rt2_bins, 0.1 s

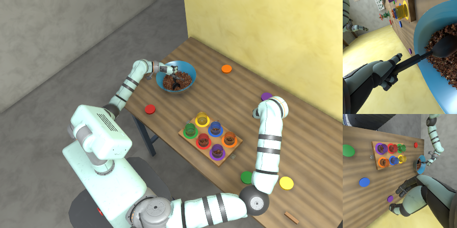R 617 -214 328, 61 -20 -77, -23 88 -41, 26, tips 13 20 104, 17 59 105, 4 59 105. L 636 374 147, 90 7 -44, -16 97 -17, 0, tips 55 -80 67, 19 -34 51, 4 -35 46. Base. Camera 58 -500 1292, 26 49 -83, 76 -63 -13

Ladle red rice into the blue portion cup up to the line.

0 128 128 128 128 128 128 173 128 128 128 128 128 128 128 128 128 128 129 132 118 130 128 255 128 128 128 128 128 128 128 128 128 128 128 128
